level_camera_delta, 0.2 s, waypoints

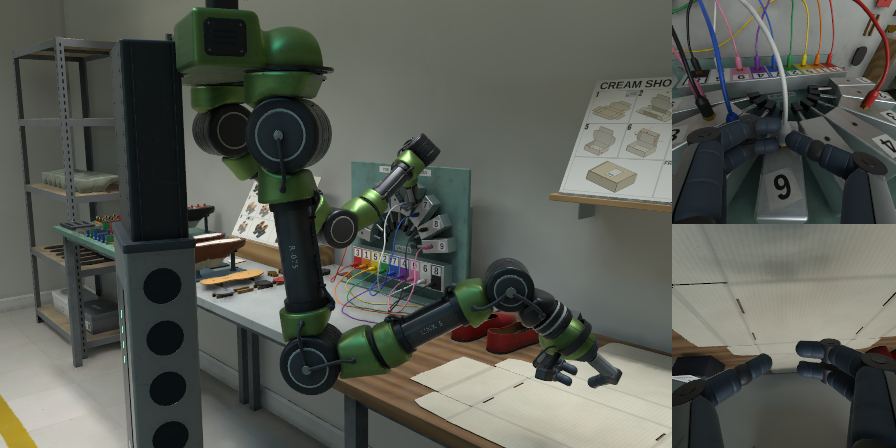R 412 440 979, 42 81 41, -70 0 72, 23, tips 0 -20 130, 12 20 130, -12 20 130. L 204 263 1863, 3 89 46, -58 -36 73, 4, tips 0 10 126, 12 -11 131, -12 -12 131. Base. Camera 564, 0 17 99, 100 1 0

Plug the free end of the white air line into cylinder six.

R500500500500500501501t500499500i500501500m500500500 L501501499500500500501t500502500i500499500m500499500 B499500500
